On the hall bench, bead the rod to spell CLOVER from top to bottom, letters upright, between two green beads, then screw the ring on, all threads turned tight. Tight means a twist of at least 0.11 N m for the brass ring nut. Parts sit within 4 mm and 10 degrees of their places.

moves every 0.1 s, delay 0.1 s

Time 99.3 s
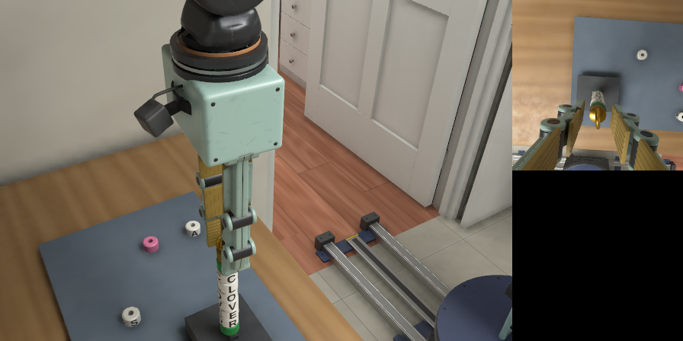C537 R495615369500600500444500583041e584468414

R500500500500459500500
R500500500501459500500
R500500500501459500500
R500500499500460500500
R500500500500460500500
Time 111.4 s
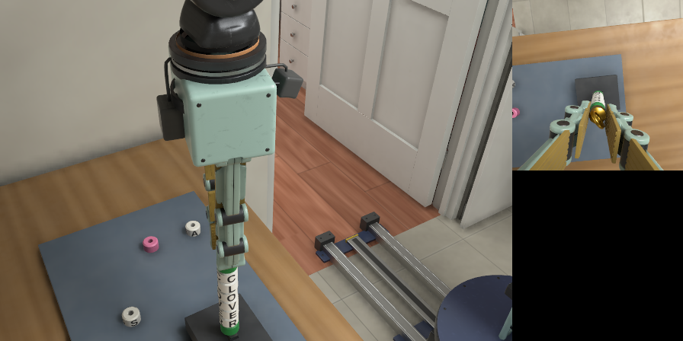C537 R495615369500600500527500404024e584468414

hold
R500500500500506500500
R500500500500521500500
R500500500500535500500
R500500500500540500500
R500500500500541500500
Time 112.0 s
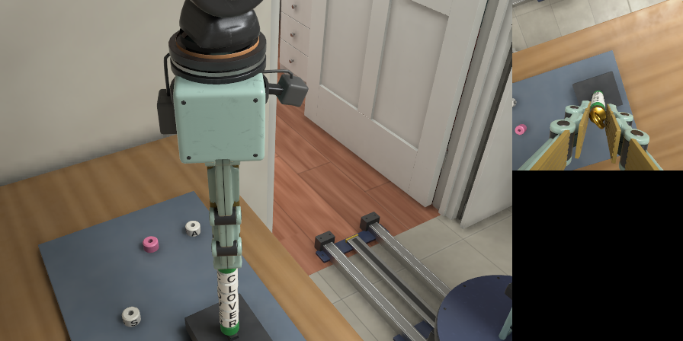C537 R495615369500600500498500400024e584468414

R500500500500541501500
R500500500500541501500
R500500500500541500500
R500500500500541500500
R500500500500541500500
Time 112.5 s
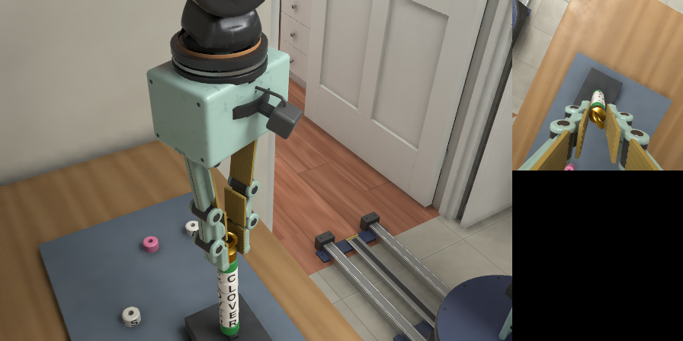C537 R495615369500600500423500436024e584468414

R500500500500541500500
R500500500500541500500
R500500500500541500500
R500500500500541500500
R500500500500541500500
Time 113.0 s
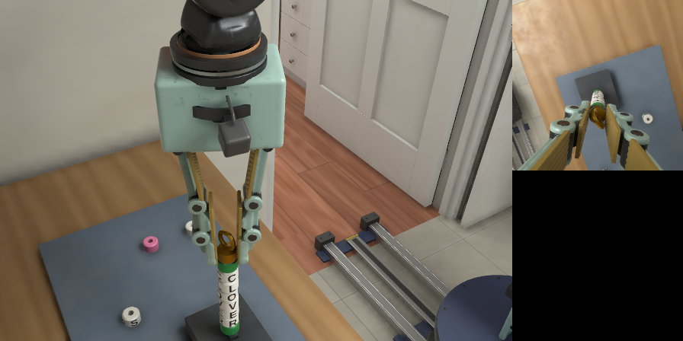C537 R495615369500600500400500501024e584468414

R500500500500541500500
R500500500500541500500
R500500500500541500500
R500500500500541500500
R500500500500542500500
